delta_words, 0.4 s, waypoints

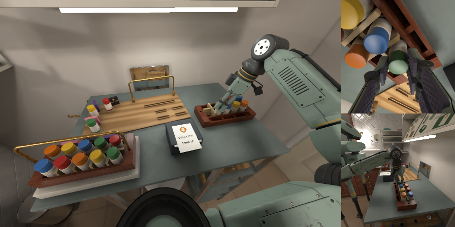R 233 328 411, -25 96 12, -44 0 -90, 28. Base. Head -8 43. Camera 419, 0 68 73, 100 0 0

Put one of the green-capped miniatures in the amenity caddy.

R down 6 close 4 B500500500
